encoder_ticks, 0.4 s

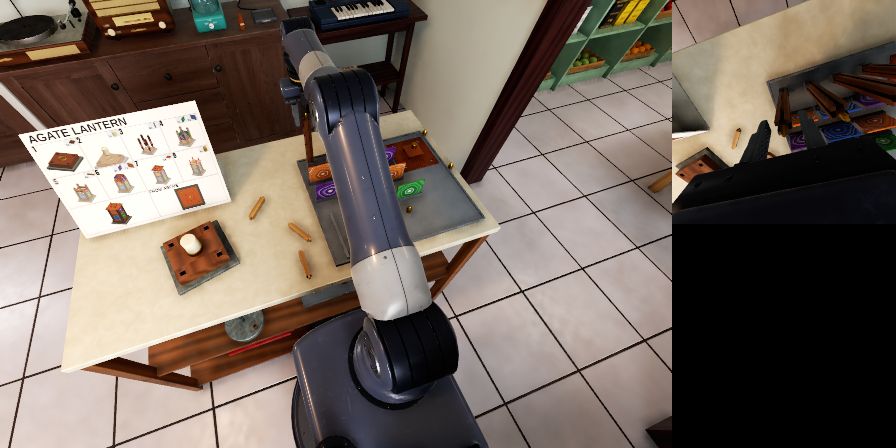R joints 2 67 26 0 87 -2, 718 -25 202, 0 0 -100, 0 -100 0, 42. Torso joints 535. Base. Camera 8 130 757, 51 -18 -84, -33 -94 0
2073,2808,2341,2049,3043,2022,42,535,0,0,2048

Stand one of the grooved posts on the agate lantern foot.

2073,2814,2360,2049,3016,2022,42,535,0,0,2048
